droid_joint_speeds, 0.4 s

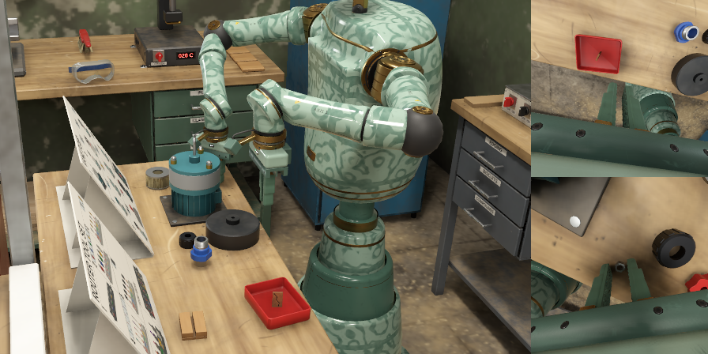R joints 82 39 -113 112 90 -78 57, 368 -164 17, 0 0 -100, 72 -70 0, 23. L joints 102 76 -93 114 131 -115 78, 393 385 241, 0 0 -100, 3 -100 0, 10. Torso joints 399. Base. Camera 822 1706 979, -27 -85 -45, -96 29 4

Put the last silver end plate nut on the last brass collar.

[-0.02, 0.00, 0.00, -0.02, -0.02, 0.01, -0.01, 0.79, 0.00, 0.00, 0.00, 0.00, 0.00, 0.00, 0.00, 0.91, 0.000, 0.000, 0.000, 0.000]
